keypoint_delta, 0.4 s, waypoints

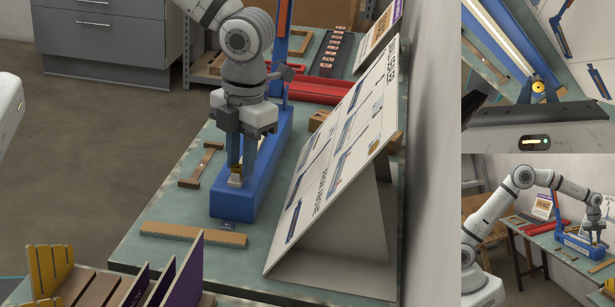R 35 505 900, 0 100 1, 69 0 -73, 25. Base. Camera 592, 2 47 88, 100 -4 0

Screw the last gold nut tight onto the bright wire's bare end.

R499500501476500497520501504 B500500500
